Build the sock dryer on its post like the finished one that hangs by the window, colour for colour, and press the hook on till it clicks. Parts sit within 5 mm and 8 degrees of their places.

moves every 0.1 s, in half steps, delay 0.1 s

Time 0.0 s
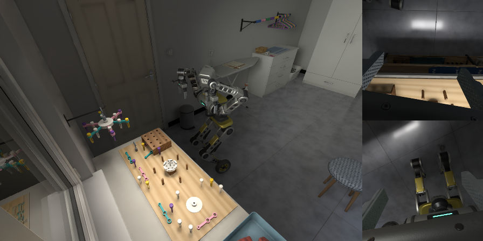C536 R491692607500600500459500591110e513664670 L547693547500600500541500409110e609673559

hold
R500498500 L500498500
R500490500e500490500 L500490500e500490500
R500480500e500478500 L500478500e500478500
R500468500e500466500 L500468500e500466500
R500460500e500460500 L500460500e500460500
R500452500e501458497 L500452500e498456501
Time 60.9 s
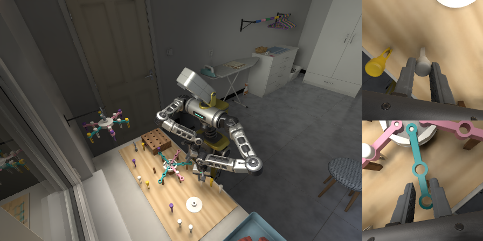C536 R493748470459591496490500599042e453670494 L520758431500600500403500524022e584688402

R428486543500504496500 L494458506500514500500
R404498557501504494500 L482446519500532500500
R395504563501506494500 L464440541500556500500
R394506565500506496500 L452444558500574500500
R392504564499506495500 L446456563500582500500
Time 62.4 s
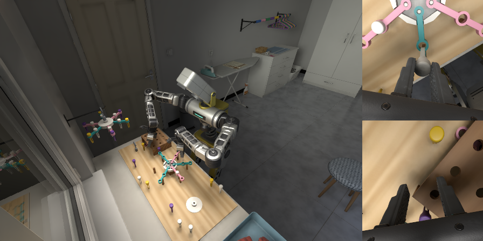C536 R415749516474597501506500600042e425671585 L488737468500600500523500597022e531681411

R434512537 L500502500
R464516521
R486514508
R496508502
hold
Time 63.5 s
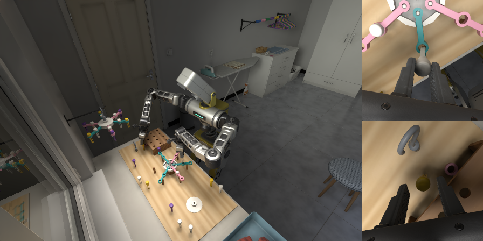C536 R403754523476597501507500600042e427674589 L488739468500600499524501597022e532682410

R498512499 L500530500
R500512500 L500536500500500500500
R500510500 L500542500
R498508499 L500544500
R497508501 L500542500
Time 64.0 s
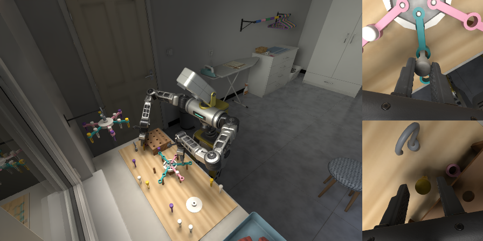C536 R402757523476597501507500600042e426674587 L488749468500600499523501597022e532687411

R499506502 L500534500
R500504500 L500528500
R500504500 L500522500
L500518500
L500510500
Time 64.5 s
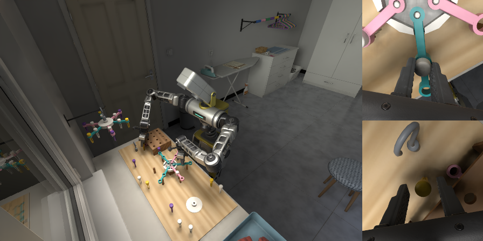C536 R402758523476597501507500600042e426674587 L488756468500600499523501597022e532691412

hold
L500500500
hold
R500500500500500500474 L500500500500500500514
hold
hold
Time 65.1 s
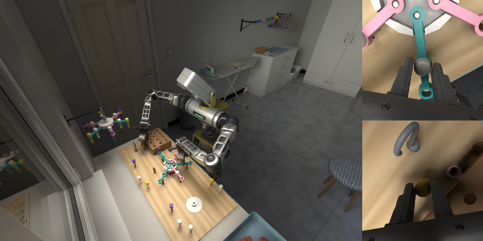C536 R402758523476597501507500600022e426674587 L488757468500600499523501597036e532691412

hold
L500498500
R500492500500500500492 L500492500
R500482500 L501482498
R501466498501496498500 L510474492500498500500
R504450498501490498500 L526468480501494498506
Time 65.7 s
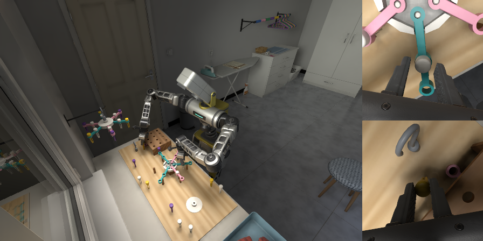C536 R402754523476597501506500600022e427674588 L489753467500600499523501597036e533690411

R512426491501478498500 L550476460501490494500
R523412481501466498500 L573488439502484492500
R544416468501456498500 L591498426503480490500e610484460
R564430454501450498500 L595500422502476489500
R580450443501444498500 L597500423501474487500
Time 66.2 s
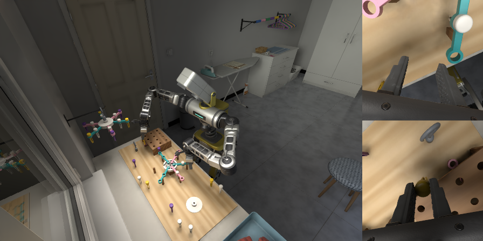C536 R414732515478597493468500595022e428670591 L511750449507600502504498600042e557685401

R593470434499442497500 L597500423501474487500
R597492430498444499500 L596500420502474485500
R599512431497448501500 L596498420499474486500
R587524440497458501500e478486427 L595498422499474486500
R568528452497468501500 L594500423498478487500
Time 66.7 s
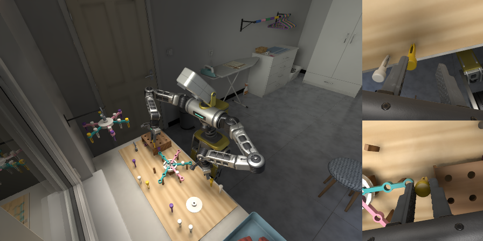C536 R436733499483597484431500572022e423665575 L534749430518598506482498598042e591682403

R540524472499482502500 L582504432499482490500
R518522490500492500500 L567508447498488492500
L542512469499494495500
R498504499 L520514486499496497500
L505510496
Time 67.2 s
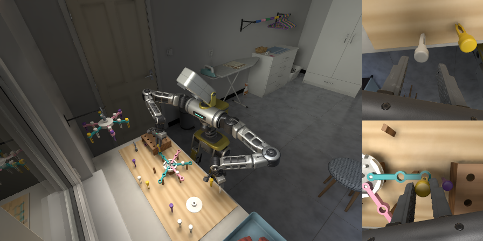C536 R442737495484597482425500566022e421666569 L549752419523597507472499596042e606680410

L501504498
L500502500
hold
hold
R500502500 L500506500
R500508500499502502500 L502512501
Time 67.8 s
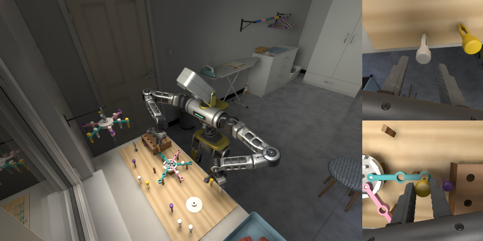C536 R442737495484597482425500566022e421666569 L550753418523597507472500596042e606681410

R500518500 L502516501
R502528501 L503514499
R500536500 L503512499
R500542500 L500510500
R499544502500502500500 L500510500
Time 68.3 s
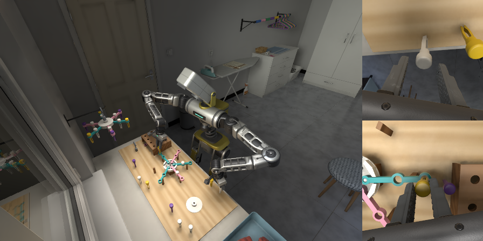C536 R442745495484597482425500567022e421670567 L550757418523597507472500596042e606681410

R501542503 L500508500
R502536501 L502506501
R502528501 L502506501
R500522500
R500518500 L500502500
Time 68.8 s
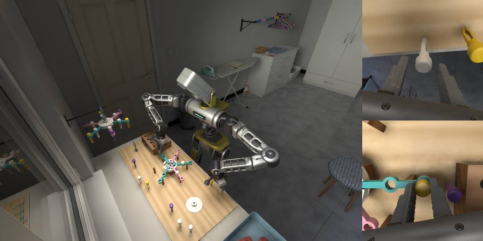C536 R442754496484597482426500567022e420674565 L551758418523597507472500596042e606682410

hold
hold
R500500500
hold
R500500500500500500514 L500500500500500500474
hold
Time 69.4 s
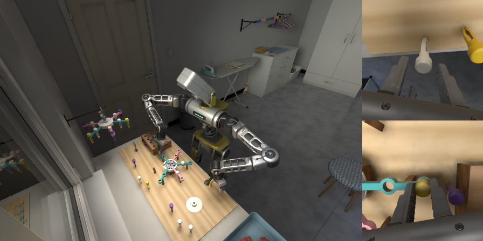C536 R442755496483597482426500567036e420675565 L550758418523597507472500596036e606682410

hold
hold
hold
R502490501e500486500 L500490500500500500492
R500480504499506497500e502486508 L497478501
R488468516496534491500e506488534 L484462504
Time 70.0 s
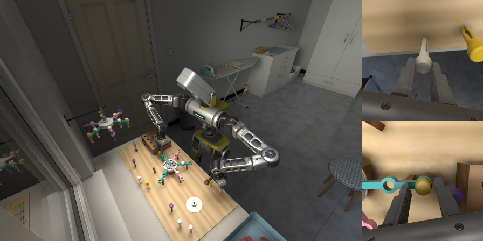C536 R442753496484597482427500568036e420673565 L550756418523597507472500596022e606681410

R477464531495566485505 L464450509500498500500
R471472536494584483500 L433444518498494499500
R469482537492590482500 L403442526500492500500e405492460
R467490536492592482500 L387442530500490500500e382482460
R468494534494592483500 L383442533500488500500
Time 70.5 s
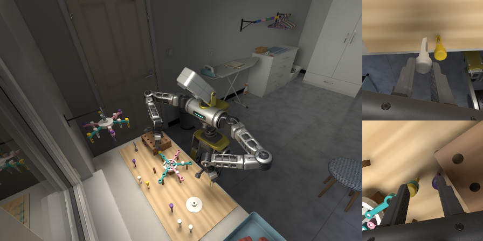C536 R435747505488598487493512599041e423673580 L531742424523597508467500594022e587679402

R469494533496592484500e514500536 L379448535500488500500
R472494532498594485500e511496528 L377456534500488500500
R472492532499594486500 L375466535500486500500
R472494532499594486500 L374476537501486503500
R472494532500594488500 L373490538501488503500
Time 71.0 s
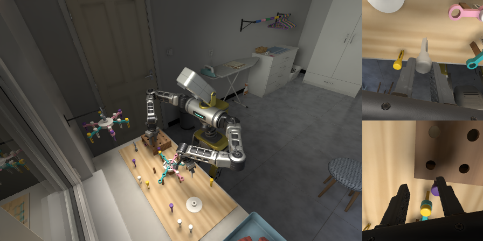C536 R426745515494600493578509562041e427674588 L494730434522597511454500589022e553675402

R471494534502594489500 L372500536500488500500
R468492534501594491500 L370510535500488500500e381502555
R465492535502594492500e513498522 L373516534499488502500
R460496539504594493500 L384520531498492503500
R455504541507594492500 L401522525499494502500
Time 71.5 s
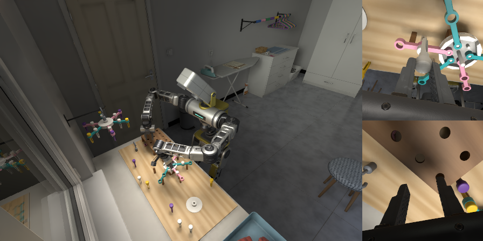C536 R418743523498600498599502488041e430675594 L464732442521597513446501584022e522675417

R443532538518588490500 L438526514
R431554531527580486500 L472524504
R432570520525568478500 L493518496
R441576514517556471500
R460576520522540471500e470522417 L500502500
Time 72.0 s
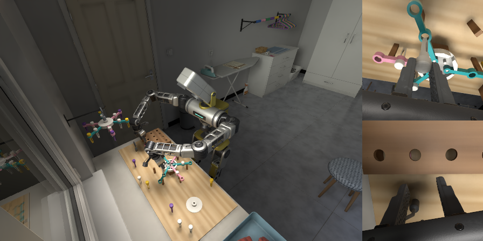C536 R401757530520597513568496427041e424678582 L455737444521597513445500584022e515678424

R479568527530524473500e477528417
R495544525524510484500
R505526519514502492500
R505510512
hold
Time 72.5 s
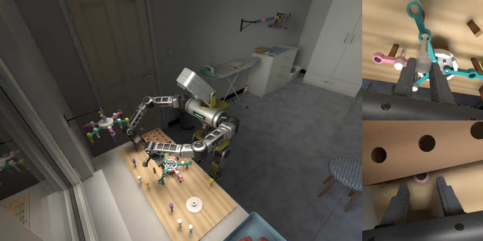C536 R400768536535590526559500419041e421683570 L455737445521597513445500584021e515679424

R500500500500500500500
hold
R502500501
R506508506
R511516509
R514520511
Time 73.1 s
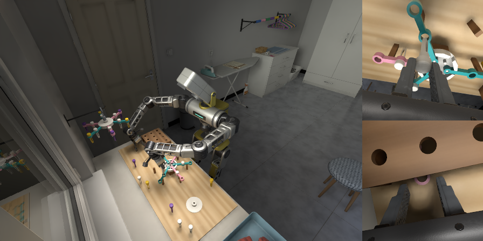C536 R401769537535590526559500419041e421684571 L455737444521597513445500584021e515679424

R513520510
R510518506
R509514505
R506510506
R502506504
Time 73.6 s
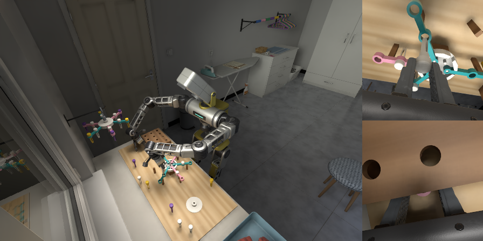C536 R404774539535590526559500419041e422685572 L455737444521597513445500584021e515679424

hold
R500500500
R500500500500500500478
hold
hold
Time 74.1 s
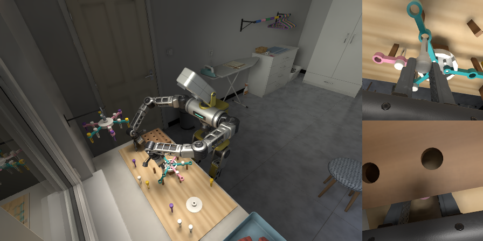C536 R404774539535590526559500419026e422685572 L455737444521597513445500584021e515679424

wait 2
R497500498500500500490
R492500493
R489500491
R489500491
R491500492
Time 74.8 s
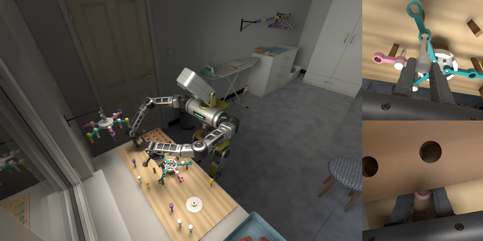C536 R402774537535590526559500419026e421686570 L455737444521597513445501584021e515679424

R492500493500500500515 L500500500500498500504
R493500496
hold
R500500500
R500498500
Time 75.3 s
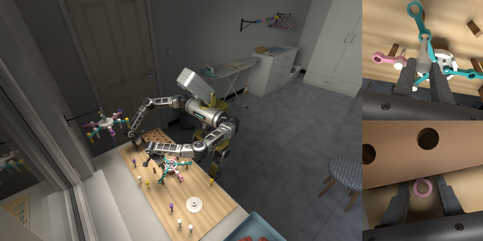C536 R401774536536590526559500419041e421686568 L455737444520597513444500583022e515679424

R500488500
R498478499
R498472499
R498474499
R500484500
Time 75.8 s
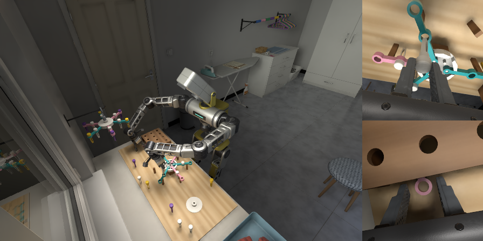C536 R400769536535590526559500419041e421684570 L455737444520597513444500583022e515679424

hold
hold
hold
L502506501
L502512501499502502500
L503522499
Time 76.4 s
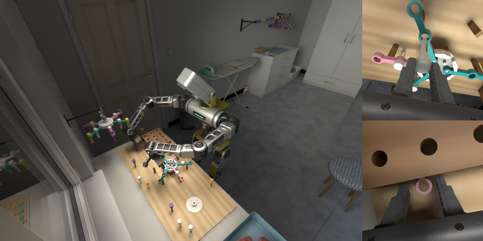C536 R400768536535590526559500419041e421684571 L456738445520597513445501583022e515679424

L501530498
L500538500
L499542502
L500544500
L500542500
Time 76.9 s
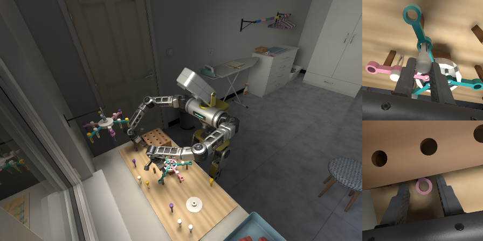C536 R400768536535590526559500419041e421684571 L456748445520597513445501584022e515685424

L500536500
L500528500
L500522500
L500518500
L500510500
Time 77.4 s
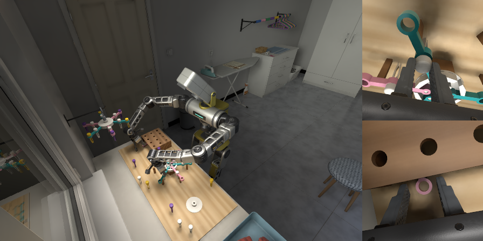C536 R400768536535590526559500419041e421684571 L456756445520597512445500584022e515689425

hold
hold
R497498498491494511500 L500500500500498500514
R494496494482488522500 L500498500
R495502497481488524500 L500490500500500500500e498488499
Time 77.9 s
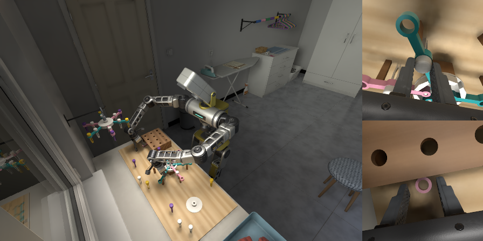C536 R400768536525595520563500423041e422682575 L456756445520597513445500583036e515689425

R498510499487492518500 L499480497
R500510500492496509500 L506466490499500502500
L518458478498500503514
L543470456497500505500
L567494435494498506500
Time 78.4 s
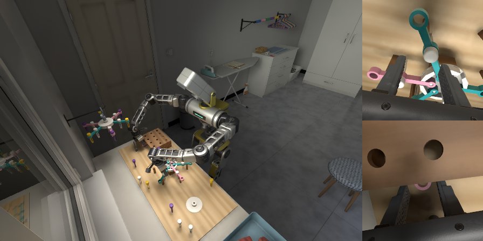C536 R400770536519597516565500424041e424681580 L462748438517598511445501583050e520684419

L585518423493496508500e595496431
L593534418494498510500e609496434
Re500496500 L595540414493498512500
L593542413493498512500
L592542415493498512500
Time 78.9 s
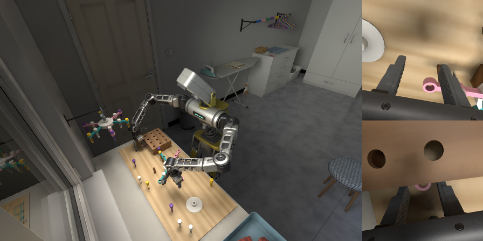C536 R400769536519597516565500424041e423681580 L487757415506600504443500582050e549684403

L593544418494496510500
L584540424495498509500
L571538435494498506500
L543534458
L521526480
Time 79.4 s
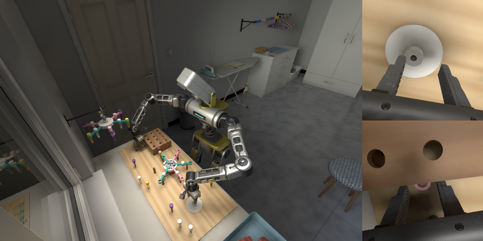C536 R400769536519597516565500424041e423681580 L504767400500600500441500581050e572687401

L506514494500500500500
hold
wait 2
L500500500
R500502500
R502510504
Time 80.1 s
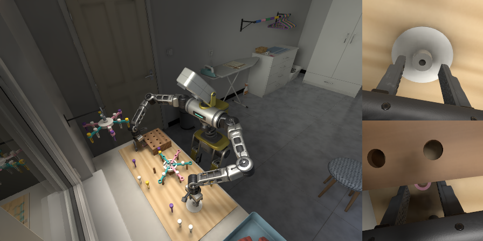C536 R400770536519597516565500424041e423681580 L505768399500600500441500581050e572688401

R504520505
R504522505
R502520504
R502514504
R502508501500500500460
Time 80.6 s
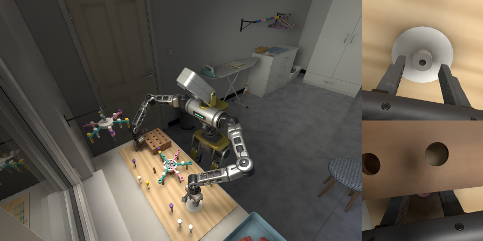C536 R400774537519597516565500424041e423683579 L505769399500600500441500581050e572688401

hold
hold
hold
R501500498
R508500495500498500500
R516500489500496500500
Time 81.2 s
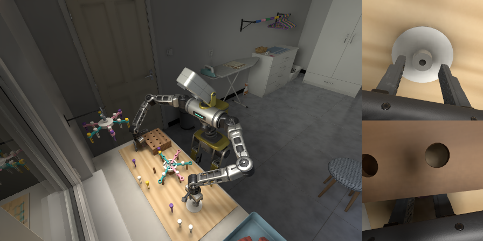C536 R401775536519597516566500425026e423683579 L505768399500600500441500581050e572688401

R525498478499492502500
R531498467500490500500
R531498460500490500500
R527498458500490500500
R521498457500490500500
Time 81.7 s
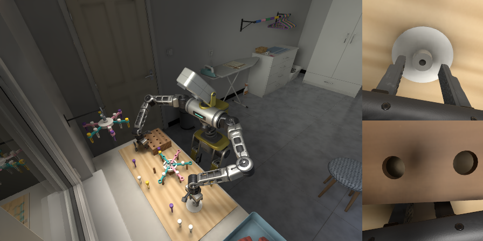C536 R409774527516597517573500431026e422683575 L505768399500600500441500581050e572688401

R516498454500488500500
R511498451500488500500
R504500451500490500500
R499500451500490500500
R495500450500490500500
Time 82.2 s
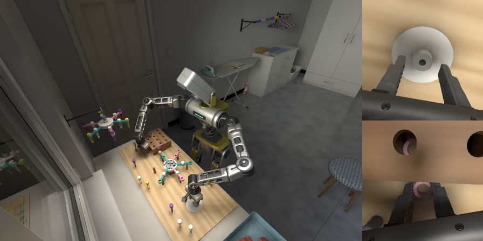C536 R411774513515597519579500439026e420684564 L505768399500600500441500581050e572688401

R489500452500490500500
R485500451500490500500e498504448
R482500452500490500500e500502444
R478498454500492500500
R479500457500492500500
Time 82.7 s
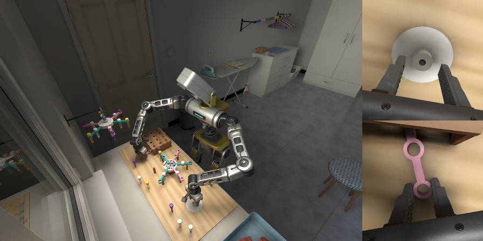C536 R407774502514597521584500445026e420686550 L505768399500600500441500581050e572687401

R477500456499492502500
R474500457499492502500
R473500459500494500500
R472498460500494500500
R475490464500494500500
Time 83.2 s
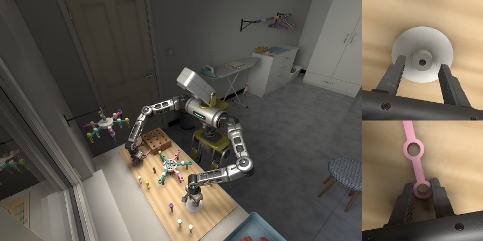C536 R400774491512597521587500451026e423689537 L505769399500600500441500581050e572687401

R487462478
R500432488501502503500
R513406487504514505500
R527400474510526506500
R544420457514540511500
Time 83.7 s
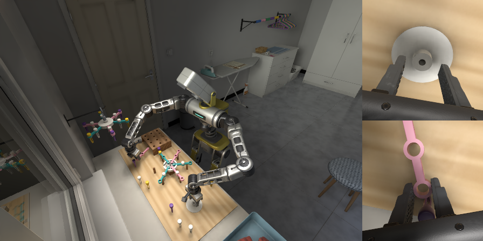C536 R401755485511597523583504444026e422680535 L505768399500600500441500581050e572687401

R560450442518556513500
R575482433510572511500
R585502427497582505500
R586514430481578496500e498502499
R577516437473566491500e492506518
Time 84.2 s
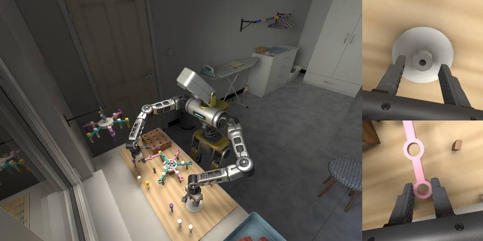C536 R421751467520597516533509406026e426678526 L505769399500600500441500581050e572688401

R549516461481546493500
R521518484492528498500
R505514496
hold
hold
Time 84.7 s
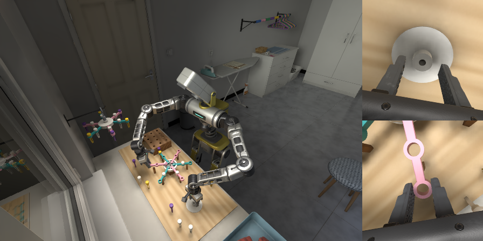C536 R428754462524597502510500401026e424679529 L505769399500600500441500581050e572687401

hold
L500502500
R500502500 L500508500
R502504501500498500500 L502512501
R503504499 L502512501
R501506498 L502512501
